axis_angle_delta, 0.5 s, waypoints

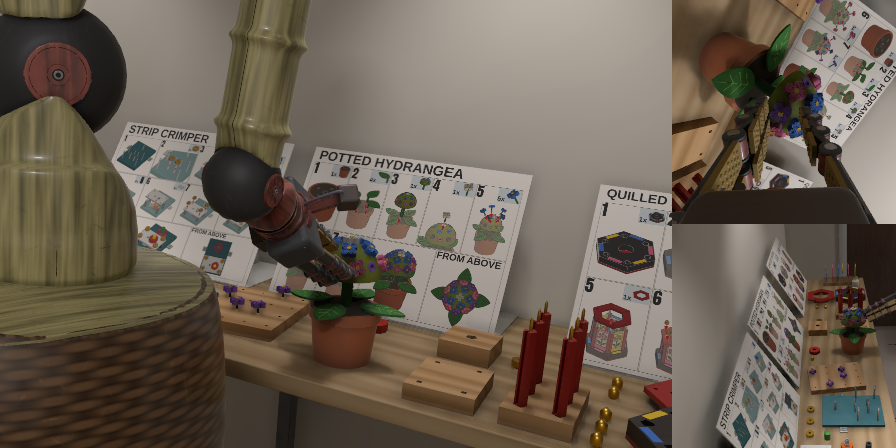R 433 40 163, 81 36 -46, 16 63 76, 33. Base. Camera -255 -707 412, 67 72 -19, 74 -66 8

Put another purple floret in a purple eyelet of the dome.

position: -2.2 2.2 3.3; rotation: -0.51 -0.10 0.85 29.3; gripper: 3.3
base: 0.0 0.0 0.0
